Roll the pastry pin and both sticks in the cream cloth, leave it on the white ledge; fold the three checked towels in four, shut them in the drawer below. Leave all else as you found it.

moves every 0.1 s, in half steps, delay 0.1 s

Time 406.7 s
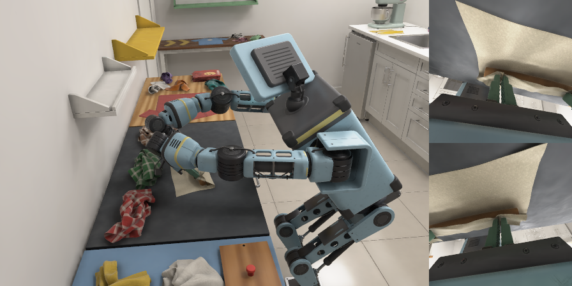C527 R466687588561578514476501597005e501633613 L476687549561577517474500597005e509645500

R498502500 L496502500
R494502498500500500503 L492504498
R490504496 L488504498
R488502496e507502454 L488504496500500500503e501492530
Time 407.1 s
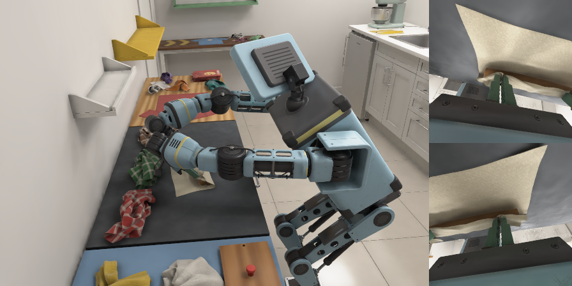C527 R465687588561578514476501597007e501633609 L474687548561577517474499597005e509646503

R492500498e505500468 L494508496498500496500e507488536
L494506496e509488542
L488498498500500502500e509490538
L488492500502500506500
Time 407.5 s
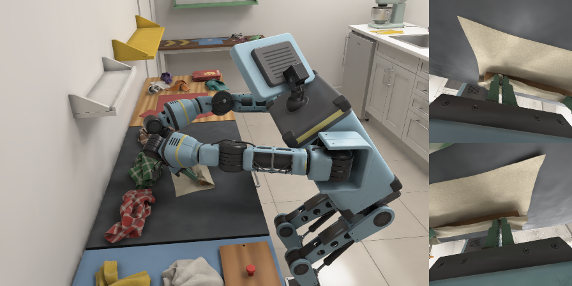C527 R464687588561578514476501597007e502634605 L473688548562576516474500597007e510643512

L494496500
L498500498
hold
hold
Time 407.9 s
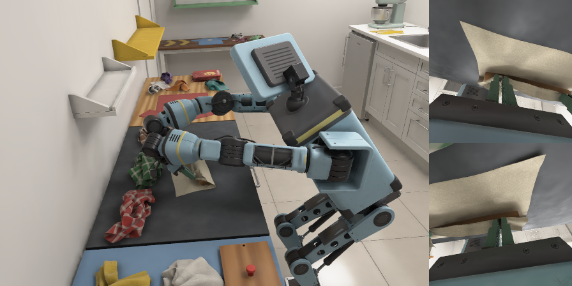C527 R464688588561578514476501597007e502634605 L471687548561578517474499597007e510643512

hold
hold
hold
hold
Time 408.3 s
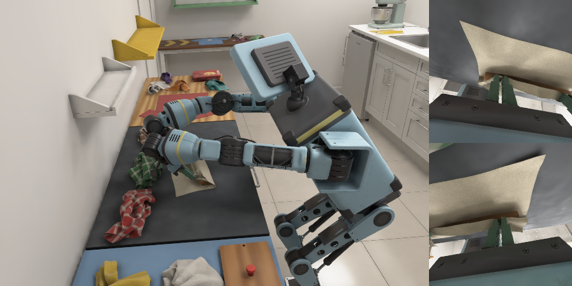C527 R464688588561578514476501597007e502634605 L471687548561578517474499597007e510643512

hold
hold
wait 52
R496502500498500508514 L496502500496500508513
R492504500494500518504e503454538 L492502498494500516503
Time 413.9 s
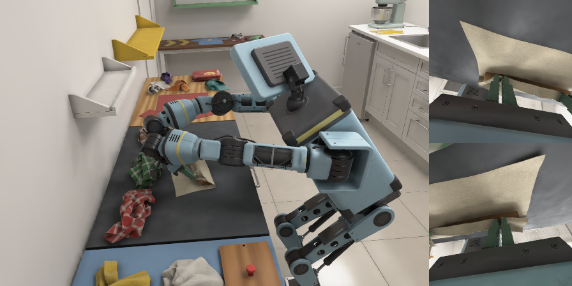C527 R464688587560579514476501597016e502632606 L471688548559579516474500597017e510641510

R492502500493500522500e503452548 L492500496494500520500
R490504498493498522490e501466542 L492502498495500522488
R488504498494500520500e505474542 L490504498495500522500
R488504498494500520500e505478542 L488504498493500522500
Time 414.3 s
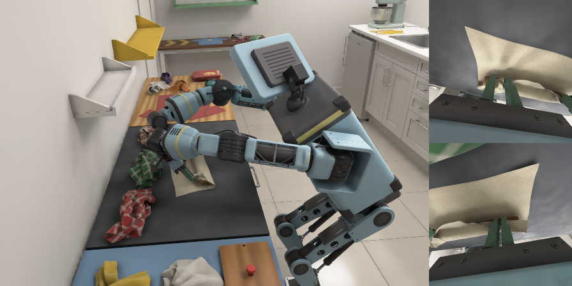C527 R462688587546588510475502597006e503623616 L469688547545588512474500597018e510631501

R490508500496500520500e505484542 L490506498494500520500
R490508498495500522500e503488542 L490506498496500520500
R490508498493500522500e503488540 L490506498496500520500
R488506498494500520505e507490538 L488504496493500522504
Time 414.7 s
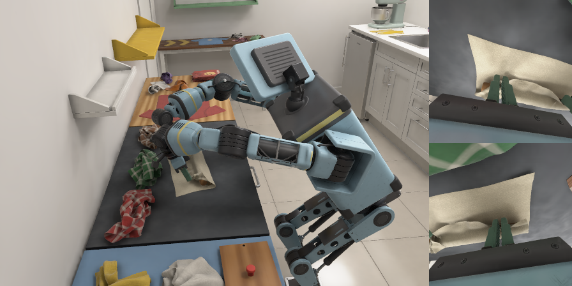C527 R459690586531595506475502597006e504620625 L467690546531595508474500597006e511624497

R486502498494500520500e503498536 L486502498493500522500
R484502496496500520505e503502534 L484500498496500520504e504488484
R484502498496500520500e503504534 L486500496496500520500e502490482
R486500498496500520500e505502534 L488500496496500520500
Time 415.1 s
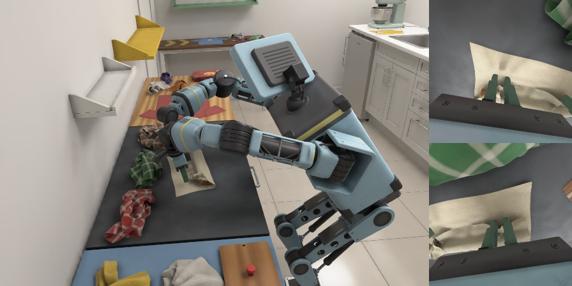C527 R456690585516599502475502597014e505620633 L464690546516599504474500597014e513620494

R494500498496500512500 L492498498
hold
L498502500500500500500
hold
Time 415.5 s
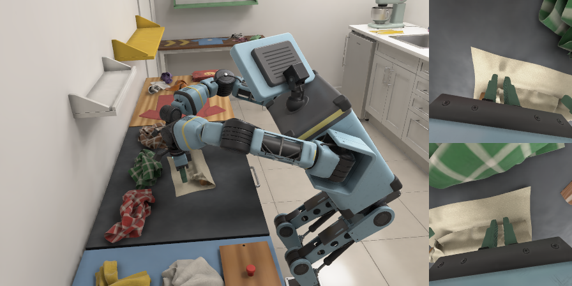C527 R455690585511599501475502597014e505620635 L463690545511599503474500597014e513618493

hold
R500500500 L506488504498500506500e502494490
L514476510498500510500e508480484
L520470514498500512500e510472488
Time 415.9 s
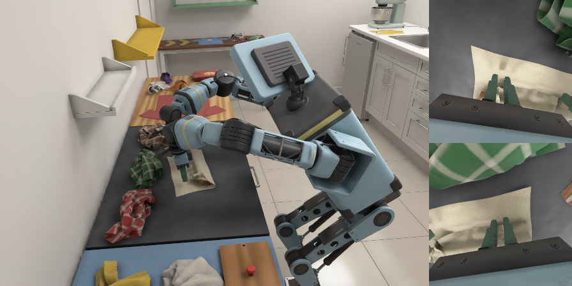C527 R455690585511599501475502597014e505621635 L464688546507600502474500597014e514616492

L524470519498500512500
L527478521498500508500e510478494
L533488523498500506500e504490494
L539496527
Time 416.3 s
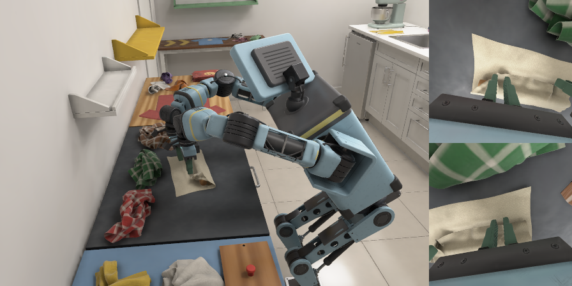C527 R455690585511599501475502597014e505621635 L470683551500600500474500597014e516612490

L543496531
L545498529
L541498525
L532502517
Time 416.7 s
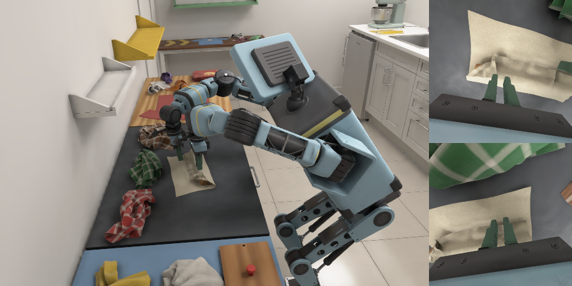C527 R455690585511599501475502597014e505621635 L480683557499600500474500597014e517609491

L522506511
L514512504e494514492
L508516502e490522490
L504512500
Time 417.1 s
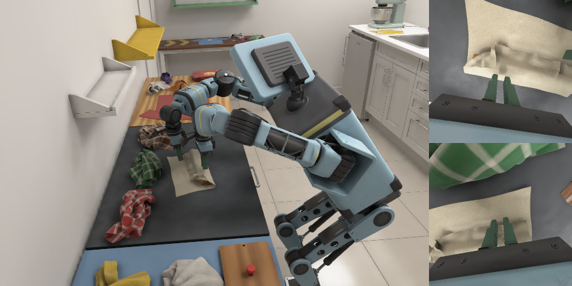C527 R455690585511599501475502597014e505621635 L483685558499600500474500597014e516611490

hold
hold
hold
L498500496
L494500490502502500500
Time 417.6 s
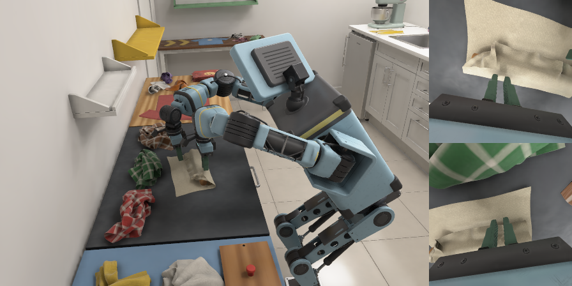C527 R455690585511599501475502597014e505621635 L483685558499600500474500597014e516611490

L492500486
L490500484
L490502482500500498500
L491502480
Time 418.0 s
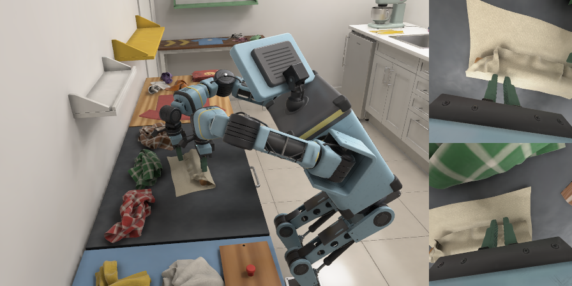C527 R455690585511599501475502597014e505621635 L482685555499600501475499597014e516612487

L489502480
L488502482
L490502484
L490502484
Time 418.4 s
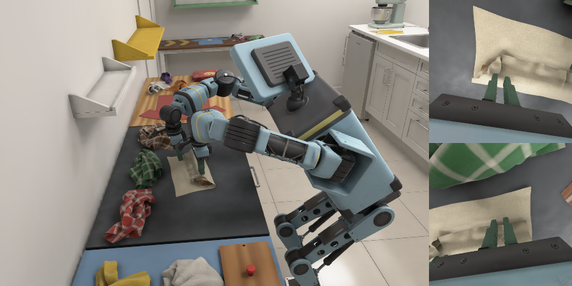C527 R455690585511599501475502597014e505621635 L479686551500600501475499597014e516613484

L490502482
L490504482
L490504484
L490504486
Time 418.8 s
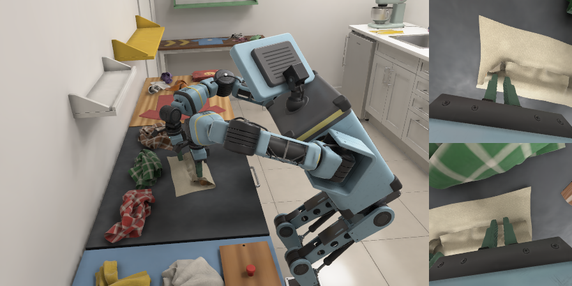C527 R455690585511599501475502597014e505621635 L477687547500600501475499597014e516614481

L492506484
L492508484
L492510486
L492510486
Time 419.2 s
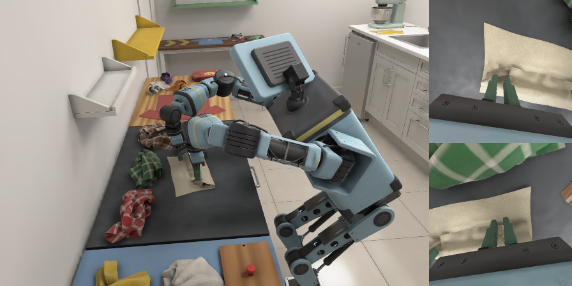C527 R455690585511599501475502597014e505621635 L475688544500600501475499597014e516615479

L490510486
L490510486
L492510486e500500498
L492508486
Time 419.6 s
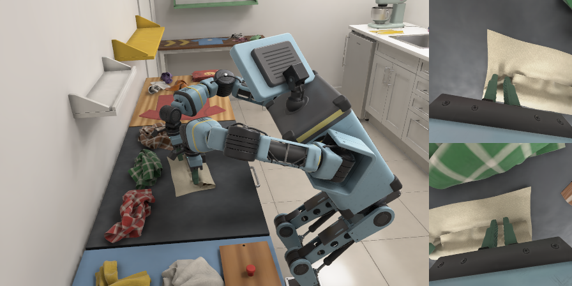C527 R455690585511599501475502597014e505621635 L473690540500600501475499597014e516616478

L490506486
L488506484
L486506482
L486506482
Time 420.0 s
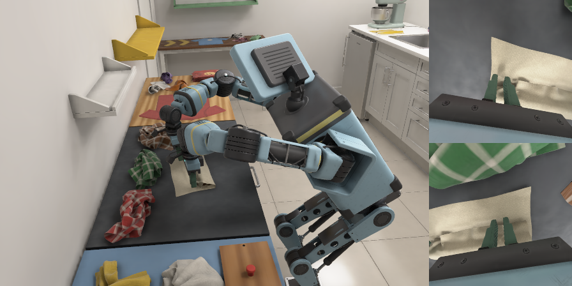C527 R455690585511599501475502597014e505621635 L471692537500600501475499597014e516617476

L486506482
L486504484
L490502488
L492502492
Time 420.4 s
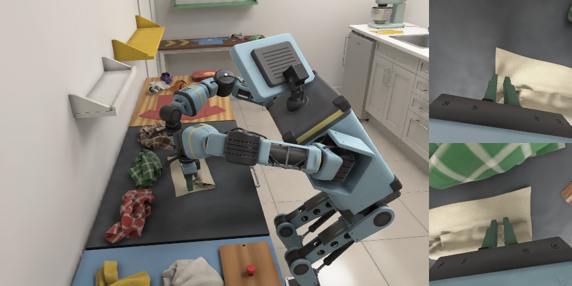C527 R455690585511599501475502597014e505621635 L468693533500600501475499597014e516619474

hold
hold
hold
R490500500500500504506 L490496508500500500505
